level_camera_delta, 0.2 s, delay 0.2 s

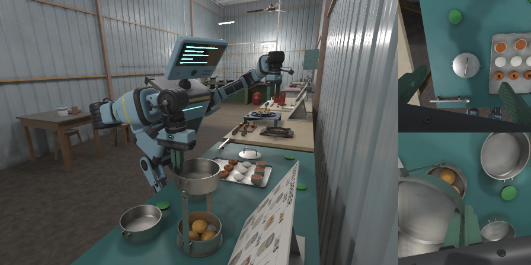R -74 292 621, 0 100 0, -87 0 50, 3. L 411 162 1231, 0 100 0, -65 0 -76, 110. Base. Camera 534, -1 28 96, 100 3 0

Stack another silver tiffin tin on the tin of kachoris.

R501521500500500500497 L500500500 B500500500
